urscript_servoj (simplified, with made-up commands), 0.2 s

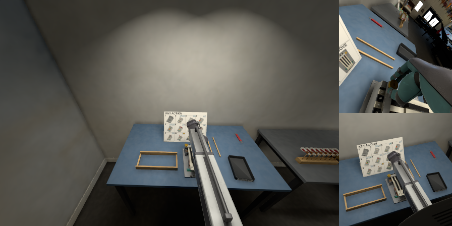R joints -2 86 184 -31 -95 106, 699 -76 113, 1 8 -100, -25 -96 -8, 19, tips 16 29 122, 24 62 123, 6 63 122, -8 29 70, -16 30 60. Torso joints 693. Base. Camera 43 174 872, 83 2 -56, 3 -100 0
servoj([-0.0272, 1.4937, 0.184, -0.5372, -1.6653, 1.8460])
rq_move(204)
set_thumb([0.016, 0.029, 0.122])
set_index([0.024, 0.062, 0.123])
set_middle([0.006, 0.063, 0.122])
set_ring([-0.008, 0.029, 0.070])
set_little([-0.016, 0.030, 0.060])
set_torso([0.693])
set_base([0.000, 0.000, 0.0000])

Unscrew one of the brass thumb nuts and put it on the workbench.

servoj([-0.0224, 1.4882, 0.140, -0.5623, -1.4104, 1.4548])
rq_move(244)
set_thumb([0.017, 0.052, 0.114])
set_index([0.022, 0.051, 0.120])
set_middle([0.006, 0.053, 0.119])
set_ring([-0.008, 0.028, 0.066])
set_little([-0.016, 0.030, 0.059])
